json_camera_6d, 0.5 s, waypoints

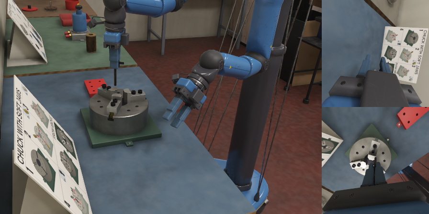R -162 -151 1187, -6 87 49, 19 -47 86, 7. L 32 38 1003, -56 80 -20, -62 -57 -54, 30. Base. Camera 685, 6 -87 -49
{"right": {"position": [-0.162, -0.151, 1.187], "rotation": [-0.979, -0.147, 0.138, 0.192, -0.469, 0.862], "gripper": 0.007}, "left": {"position": [0.032, 0.038, 1.003], "rotation": [0.544, 0.181, -0.819, -0.624, -0.566, -0.539], "gripper": 0.030}, "base": [0.000, 0.000, 0.000]}

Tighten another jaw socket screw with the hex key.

{"right": {"position": [-0.173, -0.152, 1.187], "rotation": [-0.982, 0.038, -0.187, -0.181, -0.490, 0.853], "gripper": 0.000}, "left": {"position": [0.032, 0.038, 1.003], "rotation": [0.544, 0.181, -0.819, -0.624, -0.566, -0.539], "gripper": 0.030}, "base": [0.000, 0.000, 0.000]}
